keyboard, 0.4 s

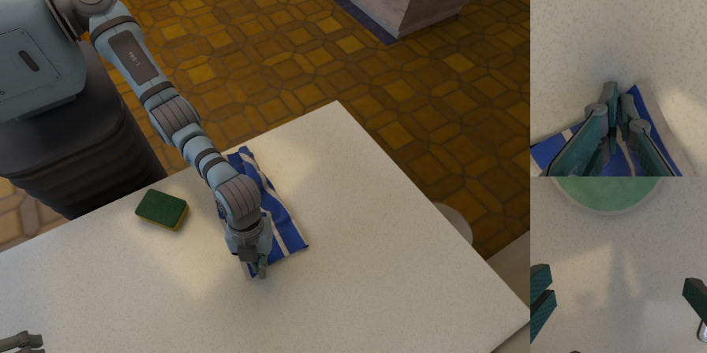R -453 600 -36, 0 100 0, -85 0 -52, 120. L -22 677 156, 13 95 -28, -99 14 4, 2. Camera 678, -1 87 49, 100 1 0

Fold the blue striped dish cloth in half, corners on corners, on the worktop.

L> d1 s1 e1 z3
